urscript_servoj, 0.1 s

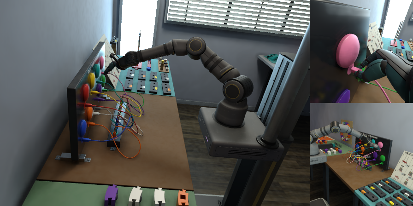R joints 45 58 39 67 83 -35 -43, 676 -299 217, 68 4 -73, 7 -100 1, 0, tips 13 32 104, 13 50 105, 6 38 53. Torso joints 588. Base. Camera 488 941 734, -7 -88 -48, -99 2 12
servoj([0.7817, 1.0187, 0.6747, 1.1627, 1.4511, -0.6117, -0.7450])
rq_move(255)
set_thumb([0.013, 0.032, 0.104])
set_index([0.013, 0.050, 0.105])
set_middle([0.006, 0.038, 0.053])
set_torso([0.588])
set_base([0.000, 0.000, 0.0000])

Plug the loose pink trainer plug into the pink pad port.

servoj([0.7675, 1.0388, 0.6779, 1.1318, 1.4570, -0.6090, -0.7621])
set_thumb([0.019, 0.062, 0.087])
set_index([0.020, 0.019, 0.086])
set_middle([0.005, 0.038, 0.053])
set_base([0.000, 0.000, 0.0005])
